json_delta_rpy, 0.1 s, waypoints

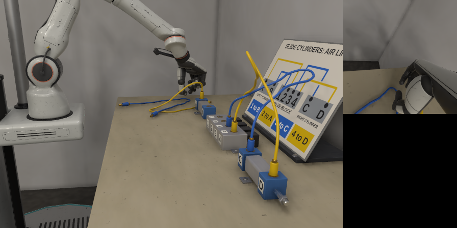R 659 91 24, 0 0 -100, 79 61 0, 9, tips 24 45 155, 25 89 157, 9 62 105, -14 57 94, -30 56 84. Base. Camera 244 -1207 332, 24 93 -28, 97 -25 0

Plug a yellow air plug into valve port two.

{"arm": {"position": {"x": 0.2, "y": 1.6, "z": -6.9}, "rotation": {"roll": 0.0, "pitch": -0.6, "yaw": -0.2}, "thumb": {"thumb_x": -0.6, "thumb_y": 0.3, "thumb_z": 0.2}, "index": {"index_x": 0.1, "index_y": 0.3, "index_z": -0.2}, "middle": {"middle_x": 0.5, "middle_y": 0.4, "middle_z": -0.9}, "ring": {"ring_x": -0.2, "ring_y": 0.5, "ring_z": -1.8}, "little": {"little_x": 0.5, "little_y": 0.0, "little_z": 0.2}}, "base": {"forward": 0.1, "left": 0.4, "turn_left": 0.0}}
